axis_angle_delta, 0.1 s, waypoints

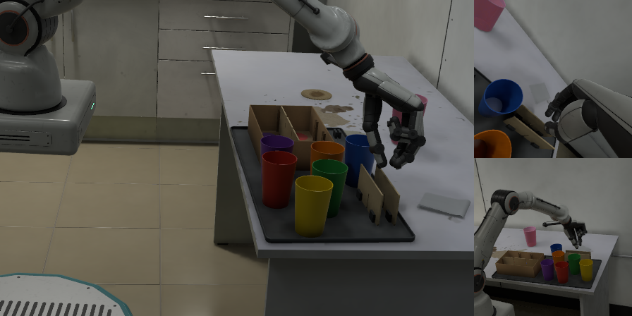R 835 -143 119, 3 -25 -97, 99 11 1, 9, tips 21 51 177, 34 81 178, 9 81 178, -14 57 94, -30 56 84. Camera 452 -1637 739, 4 92 -39, 100 -2 6

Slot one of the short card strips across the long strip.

position: 0.2 0.2 -2.4; gripper: 0.9; thumb: 0.0 0.0 0.0; index: 0.0 0.0 0.0; middle: 0.0 0.0 0.0; ring: 0.0 0.0 0.0; little: 0.0 0.0 0.0
